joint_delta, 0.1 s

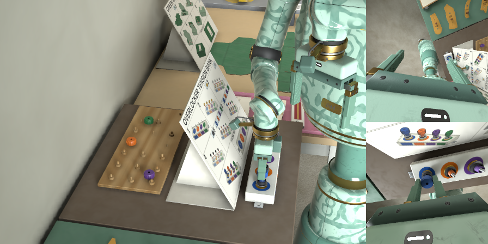R joints -7 22 -40 115 50 -117 135, 216 -142 79, 0 0 -100, -79 -62 0, 30. L joints 115 35 -103 111 -103 102 -139, 389 133 467, 0 0 -100, 0 -100 0, 110. Torso joints 547. Base. Camera 1264 729 1080, -56 -64 -53, -75 66 -1

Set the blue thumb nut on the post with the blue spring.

R527523464497517511401515 L500499500499500500500500 B500500500
